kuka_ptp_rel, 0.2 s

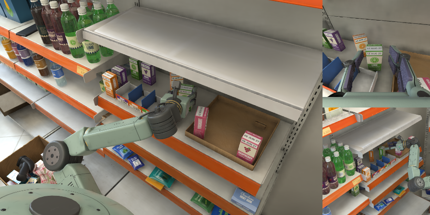R joints -54 103 50 127 123 86 -65, 742 -85 884, 95 -11 -30, -11 -99 0, 62. Torso joints 282. Base. Camera 70 -172 1417, 72 19 -67, 22 -97 -4

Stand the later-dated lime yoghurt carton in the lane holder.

PTP_REL {A1 0.03, A2 -0.38, A3 0.66, A4 -0.31, A5 0.62, A6 -0.57, A7 0.24}
